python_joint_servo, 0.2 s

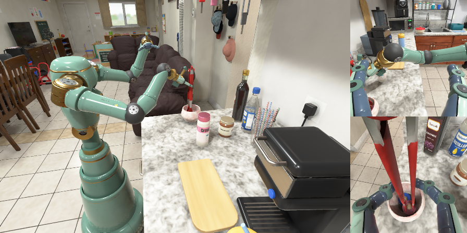R joints 71 20 -48 89 -149 75 -56, 574 -41 219, 81 21 -56, 25 -97 0, 14, tips 0 -16 96, 0 9 96. L joints 63 31 -7 100 -63 82 -119, 382 99 387, 1 -100 -7, -100 -1 -8, 83, tips 0 50 96, 0 -49 97. Torso joints 423. Camera 344 -861 527, 15 85 -50, 98 -18 -2
right.servo_j([1.237, 0.344, -0.832, 1.560, -2.601, 1.314, -0.969])
right.gripper.move(0.014)
right.move_thumb(0.000, -0.016, 0.096)
right.move_index(0.000, 0.009, 0.096)
left.servo_j([1.104, 0.538, -0.116, 1.751, -1.094, 1.440, -2.069])
left.gripper.move(0.083)
left.move_thumb(0.000, 0.050, 0.096)
left.move_index(0.000, -0.049, 0.097)
torso.move(0.423)

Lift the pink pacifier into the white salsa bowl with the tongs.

right.servo_j([1.237, 0.343, -0.832, 1.561, -2.601, 1.316, -0.969])
right.gripper.move(0.000)
right.move_thumb(0.000, 0.002, 0.087)
right.move_index(0.000, -0.016, 0.081)
